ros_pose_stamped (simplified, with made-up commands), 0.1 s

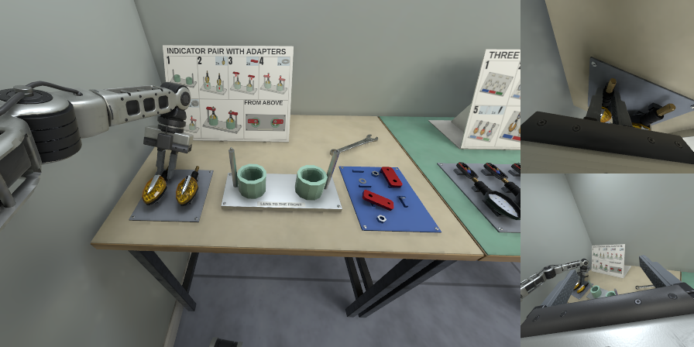R 347 -313 453, 73 68 -7, 68 -73 -5, 110. L 487 334 28, -51 16 -84, 11 -96 -25, 17. Base. Head 8 44. Camera 121 12 422, 71 10 -70, 14 -99 0
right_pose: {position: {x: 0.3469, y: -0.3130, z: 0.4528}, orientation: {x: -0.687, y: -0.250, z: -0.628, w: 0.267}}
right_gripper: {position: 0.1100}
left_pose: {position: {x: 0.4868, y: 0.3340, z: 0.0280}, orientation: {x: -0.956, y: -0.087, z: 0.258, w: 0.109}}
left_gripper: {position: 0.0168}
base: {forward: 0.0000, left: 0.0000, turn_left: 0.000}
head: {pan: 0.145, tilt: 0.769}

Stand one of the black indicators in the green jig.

right_pose: {position: {x: 0.3467, y: -0.3127, z: 0.4529}, orientation: {x: -0.687, y: -0.250, z: -0.628, w: 0.266}}
left_pose: {position: {x: 0.4866, y: 0.3354, z: 0.0465}, orientation: {x: -0.956, y: -0.089, z: 0.258, w: 0.111}}
left_gripper: {position: 0.0000}
base: {forward: -0.0001, left: 0.0001, turn_left: 0.000}
head: {pan: 0.142, tilt: 0.768}
